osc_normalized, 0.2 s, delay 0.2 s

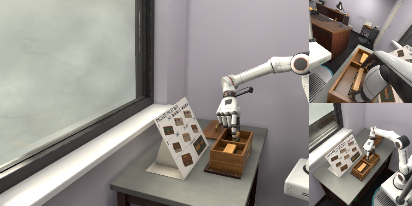R 471 71 116, -27 6 -96, -21 97 12, 65, tips 21 8 177, 21 123 178, 9 64 89, -14 60 80, -31 60 72. Base. Camera -90 1534 703, 58 -77 -27, -80 -60 1

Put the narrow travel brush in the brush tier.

[0.006, -0.007, -0.019, -0.011, 0.000, -0.001, 0.28, 0.000, 0.000, 0.000, 0.000, 0.000, 0.000, 0.000, 0.000, 0.000, 0.000, 0.000, 0.000, 0.000, 0.000, 0.000, 0.000, 0.000, 0.000]
